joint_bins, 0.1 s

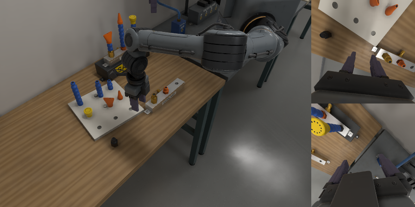R joints -20 137 39 126 -68 40 159, 381 -270 257, 0 0 -100, 0 -100 0, 94. L joints 122 41 -126 104 -70 20 -65, 493 263 114, 0 0 -100, -57 -82 1, 44. Torso joints 386. Base. Camera 489 891 804, -7 -67 -74, -99 11 -1

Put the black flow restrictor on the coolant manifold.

128 128 128 128 128 129 128 255 126 125 123 108 128 134 149 119 127 128 128 128
